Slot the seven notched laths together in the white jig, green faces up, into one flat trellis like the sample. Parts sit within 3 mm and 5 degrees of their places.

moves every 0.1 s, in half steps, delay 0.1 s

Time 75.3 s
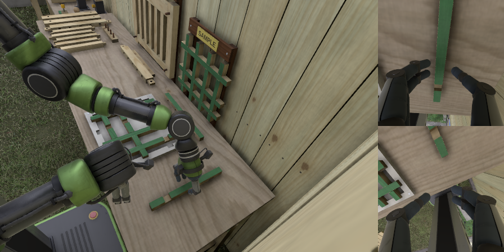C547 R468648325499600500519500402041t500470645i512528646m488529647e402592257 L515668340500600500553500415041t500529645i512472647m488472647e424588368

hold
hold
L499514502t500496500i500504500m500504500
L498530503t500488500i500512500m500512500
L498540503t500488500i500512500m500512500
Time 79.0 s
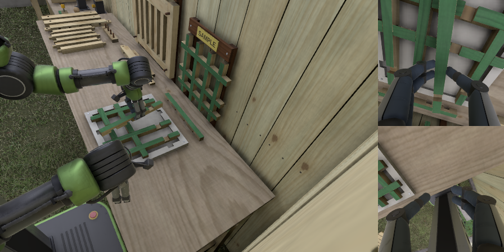C547 R468648325499600500519500402041t500470645i512528646m488529647e402592257 L460663416502600493439507579016t500516644i512483646m488483646e388600379

L491512511
L496512502
L498510499
L498506499
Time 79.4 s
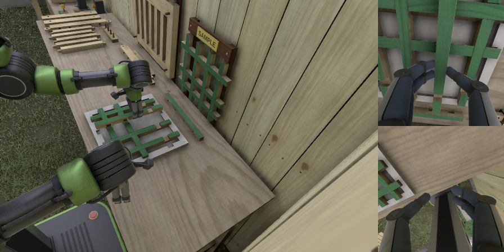C547 R468648325499600500519500402041t500470645i512528646m488529647e402592257 L459665417498600494447504584016t500516644i512483646m488483646e389600379

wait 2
L498500499
Lt500482492i500517493m500516493
hold
L498500499
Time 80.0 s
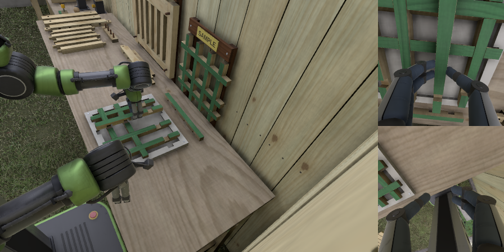C547 R468648325499600500519500402041t500470645i512528646m488529647e402592257 L459666417498600494446504584016t500516644i512483646m488483646e389600379

L496504500
L496506500
L496510500
L498510499
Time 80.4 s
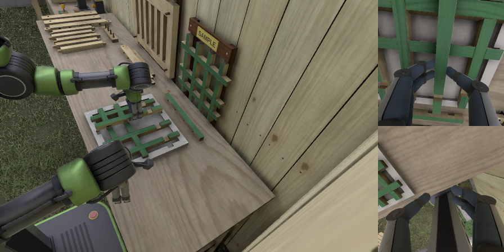C547 R468648325499600500519500402041t500470645i512528646m488529647e402592257 L459667417498600494446504584016t500516644i512483646m488483646e388600379

L498510499
L498510499
L498510499
L500508500
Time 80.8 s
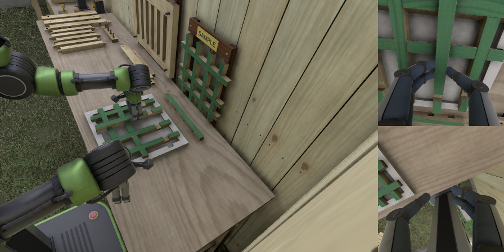C547 R468648325499600500519500402041t500470645i512528646m488529647e402592257 L459669417498600494446504584016t500516644i512483646m488483646e389600379

L502506501
L503504502
L502506501502500497500
L500508500
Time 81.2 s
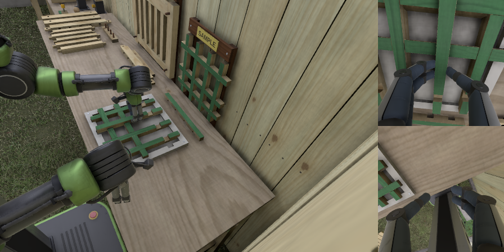C547 R468648325499600500519500402041t500470645i512528646m488529647e402592257 L459670418498600494446504584016t500516644i512483646m488483646e389600379

L498508499503502495500
L500508500503500495500
L501510498
L501506498502500497500
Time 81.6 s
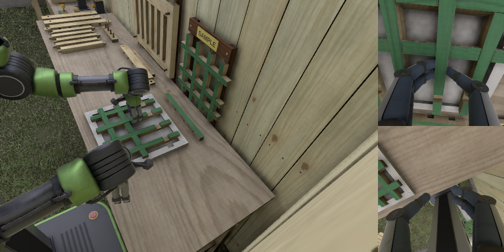C547 R468648325500600500519500402041t500470645i512528646m488529647e402592257 L459672417501600496447504585016t500516644i512483646m488483646e388601378

L501502498
L501498498
hold
L500496500
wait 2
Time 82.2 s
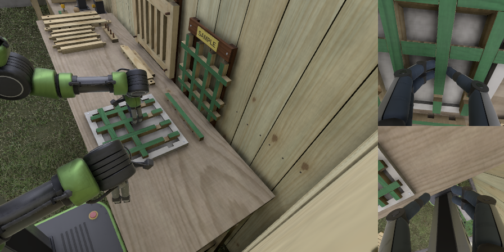C547 R468648325499600500519500402041t500470645i512528646m488529647e402592257 L459673417501600496447504585016t500516644i512483646m488483646e387601378

Lt500483493
Lt500487495i500513495m500512496
Lt500495499i500504499m500504499
Lt500501500i500499500m500499500
L500496500t500502500i500498500m500498500
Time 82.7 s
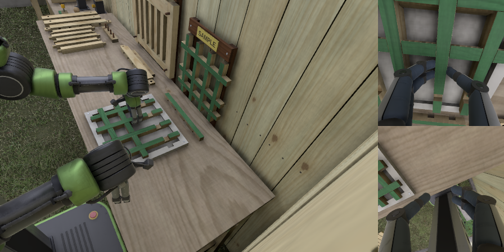C547 R468648325500600500519500402041t500470645i512528646m488529647e402592257 L459672417501600496447504585019t500518645i512482647m488482646e387601378

Lt500503500i500497500m500497500
L498494499t500504500i500496500m500496500
L497494498t500510500i500491500m500491500
L498486499
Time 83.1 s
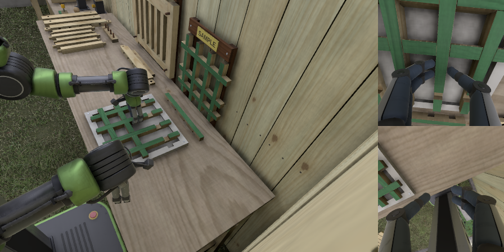C547 R468648325499600500519500402041t500470645i512528646m488529647e402592257 L460672417501600496447504585026t500521645i512479647m488479646e387601378

L503478499500506500500
L522462506500522500500i500497500m500497500
L546450513500542500500t500501501
L579456523502570501500
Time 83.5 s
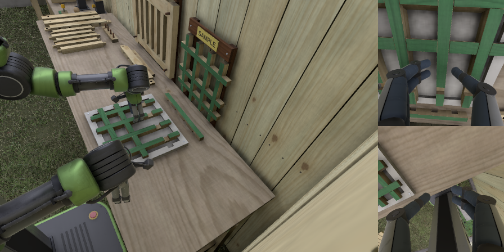C547 R468648325499600500519500402041t500470645i512528646m488529647e402592257 L462667418501600496453504588040t500529645i512472647m488472646e387601378

L605470531503594499500
L623484535503610499500
L629492536504618498500
L633498538504622498500
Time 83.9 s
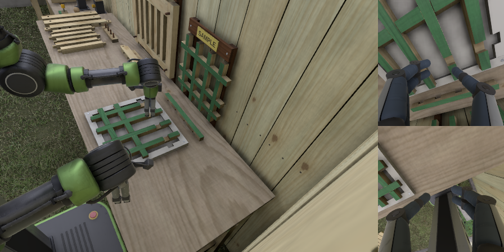C547 R468648325499600500519500402041t500470645i512528646m488529647e402592257 L480663423498600497506503600041t500530646i512472647m488472646e396599381

L632500540503622495500
L625508540503612495500
L612518538504596493500
L584526531501568494500
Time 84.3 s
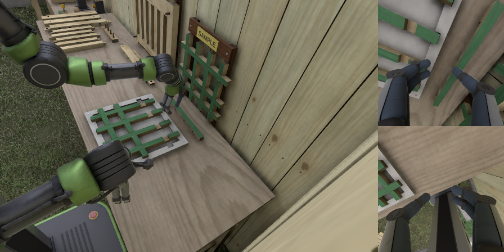C547 R468648325500600500519500402041t500470645i512528646m488529647e402592257 L502663429498600499569502572041t500530646i512472647m488472646e409595387

L555526521500542496500
L526518511499520497500
hold
hold
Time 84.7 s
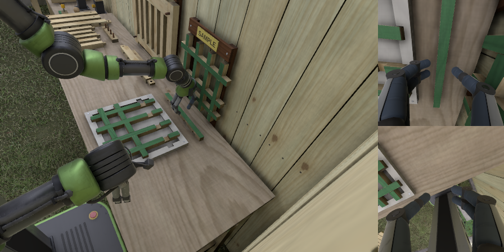C547 R468648325499600500519500402041t500470645i512528646m488529647e402592257 L512667433499600500585501553041t500530646i512472647m488472646e419589392

hold
hold
hold
L500516500501500498500t500491500i500508500m500508500
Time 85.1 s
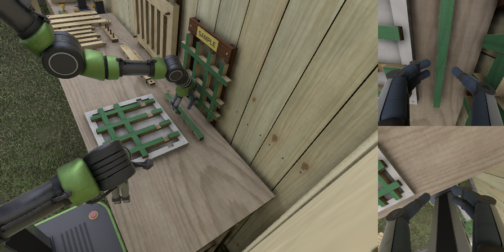C547 R468648325500600500519500402041t500470645i512528646m488529647e402592257 L512668433500600500585500552041t500530646i512472647m488472646e420589392

L500530500t500487500i500512500m500512500
L498540499t500487500i500512500m500512500
L498536499t500496499i500503500m500502500
L498526499t500490496i500508498m500507498
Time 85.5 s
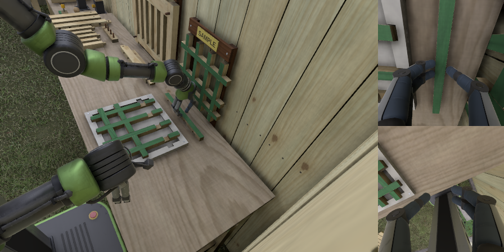C547 R468648325499600500519500402041t500470645i512528646m488529647e402592257 L512673433500600500585500552019t500518646i512482647m488482647e421588393

Lt500494498i500505499m500504499
Lt500492498i500507498m500507498
Li500507498
Lt500492498i500508498m500508498
L497500498t500491497i500508497
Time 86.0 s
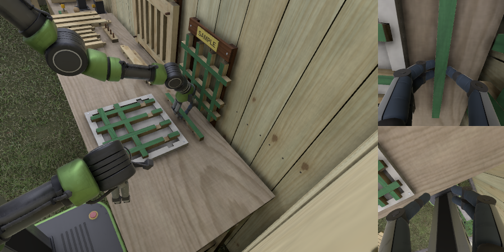C547 R468648325500600500519500402041t500470645i512528646m488529647e402592257 L512675433501600501585499552018t500517645i512482647m488482646e422587393

L497494498
L497484498t500489496i500509497m500509497
L492464498
L485444494t500487495i500511496m500510496
L462438482
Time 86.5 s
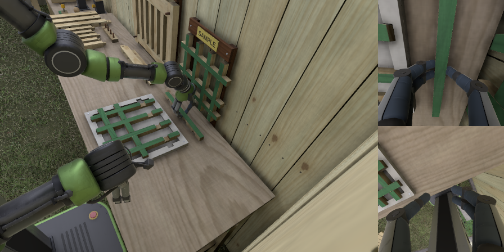C547 R468648325499600500519500402041t500470645i512528646m488529647e402592257 L512673433500600500585499552017t500517645i512482647m488482647e421588393

L437444470499500502500t500486495i500512496m500512496
L405462456498500503500
L385478447497498505500t500484494i500513496m500513496
L381492447t500484493i500514495m500514495
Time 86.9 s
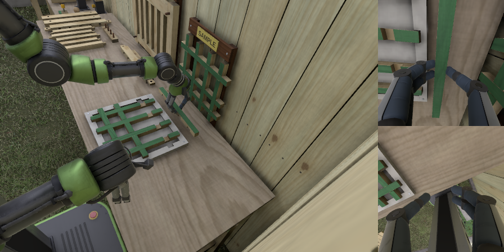C547 R468648325499600500519500402041t500470645i512528646m488529647e402592257 L503663429500600500585500552017t500516645i512482647m488482646e408595388

L390496450498498503500
L415502462498500503500t500483492i500516494m500515494
L442506473
L469510486t500482492i500517493m500517493
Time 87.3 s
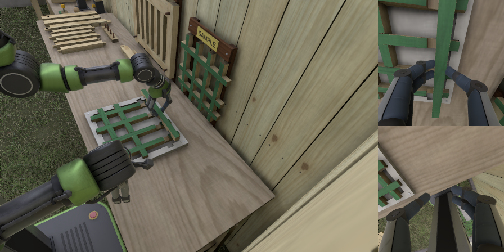C547 R468648325499600500519500402041t500470645i512528646m488529647e402592257 L484662420498600499585502553017t500516645i512482647m488482647e390600380

L485510494
L497510498t500481492i500518493m500518493
L498510499
hold
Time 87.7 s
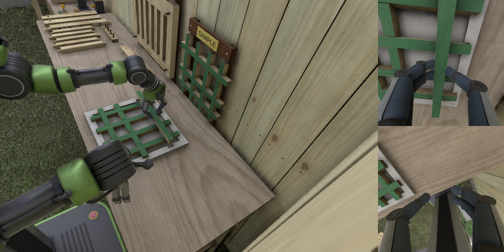C547 R468648325499600500519500402041t500470645i512528646m488529647e402592257 L480665419497600498585503553016t500516645i512482647m488482646e386601379

hold
hold
hold
L500502500
L500504500
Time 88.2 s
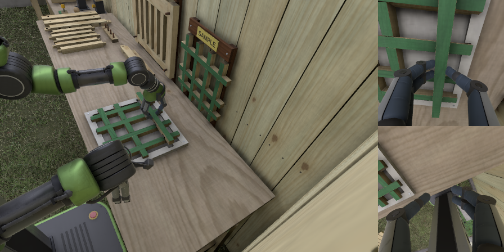C547 R468648325499600500519500402041t500470645i512528646m488529647e402592257 L480665419497600498585503553016t500516645i512482647m488482646e387601379

L499508502
L497508501
L498510499
L498510499
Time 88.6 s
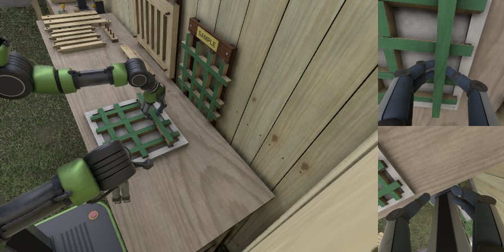C547 R468648325499600500519500402041t500470645i512528646m488529647e402592257 L480667419497600498585503553016t500516645i512482647m488482646e387601379

L498510499
L498510499
L498510499
L499510497
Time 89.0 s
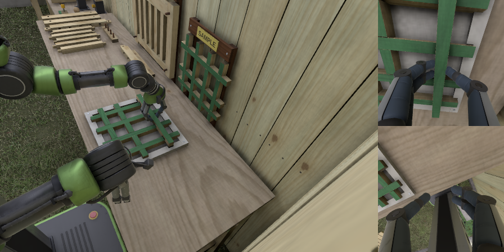C547 R468648325499600500519500402041t500470645i512528646m488529647e402592257 L480669419497600498585503553016t500516645i512482647m488482646e387601379

L500506496
L501502494
L502504492
L504502493
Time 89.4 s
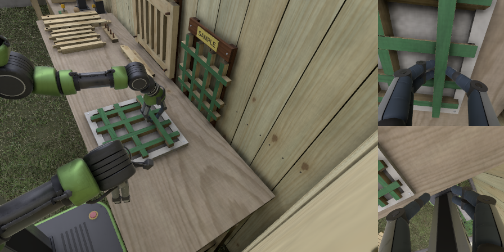C547 R468648325499600500519500402041t500470645i512528646m488529647e402592257 L480670418497600499585503553016t500516645i512482647m488482646e387601379

hold
L500500496
L498502499
L496504502
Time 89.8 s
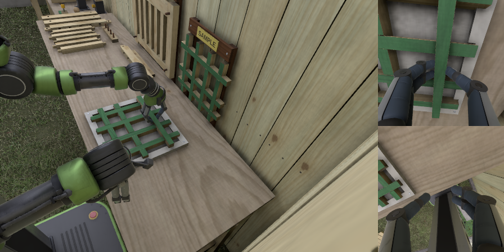C547 R468648325500600500519500402041t500470645i512528646m488529647e402592257 L480670418497600499585503553016t500516645i512482647m488482646e388600379

L496504502
L495504504
L496504502
L497506501499498497500
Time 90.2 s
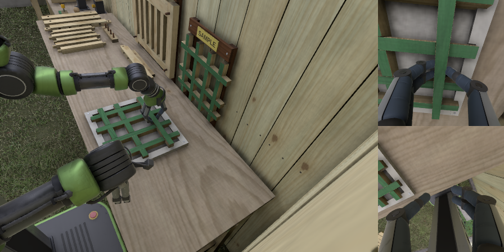C547 R468648325499600500519500402041t500470645i512528646m488529647e402592257 L480672419497600498585503553016t500516645i512482647m488482646e388601379

L498508499
L499508497
L499504497501500498500
hold
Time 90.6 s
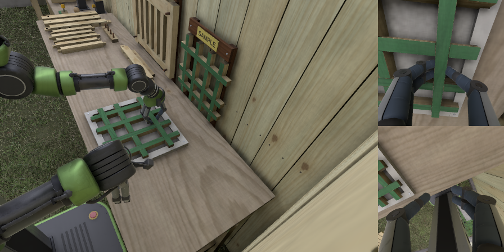C547 R468648325500600500519500402041t500470645i512528646m488529647e402592257 L480673419498600498584502554016t500515645i512482647m488482646e387600379

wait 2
Lt500486495i500514495m500514495
Lt500495499i500505499m500505499
L498500499t500501500i500499500m500499500
L498498499t500502500i500498500m500498500
Lt500503500i500497500m500497500
L498496499t500504500i500496500m500496500
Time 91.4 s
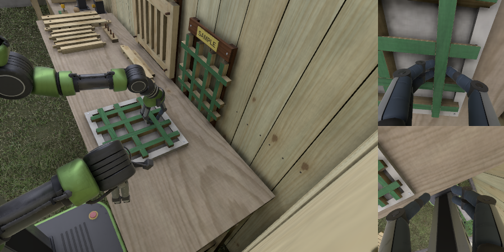C547 R468648325499600500519500402041t500470645i512528646m488529647e402592257 L480672418499600498584502554021t500518645i512480647m488480647e387601379

L500486500t500512500i500491500m500491500
L502474501502500497500t500510500m500493500
L510452506501496491500
L523434511499488486500
